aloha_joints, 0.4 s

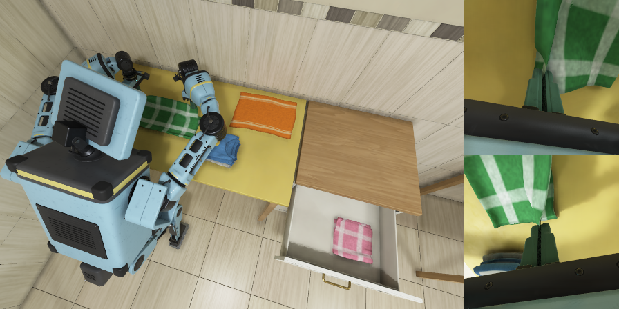R joints 136 24 -94 69 -72 103 -44, 589 -166 925, -19 -1 -98, 98 0 -19, 2. L joints 132 26 -94 72 103 -97 -44, 600 171 886, -12 0 -99, -99 1 12, 3. Torso joints 302. Base. Camera -12 -561 1787, 41 13 -90, 29 -96 -1
[2.306, 0.454, -1.645, 1.255, 1.790, -1.687, -0.776, 0.02, 2.370, 0.417, -1.643, 1.201, -1.265, 1.790, -0.772, 0.02, 0.302, 0.000, 0.000, 0.000]

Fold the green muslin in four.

[2.361, 0.474, -1.627, 1.256, 1.876, -1.794, -0.758, 0.00, 2.373, 0.417, -1.646, 1.201, -1.262, 1.790, -0.772, 0.00, 0.301, 0.000, 0.000, 0.000]
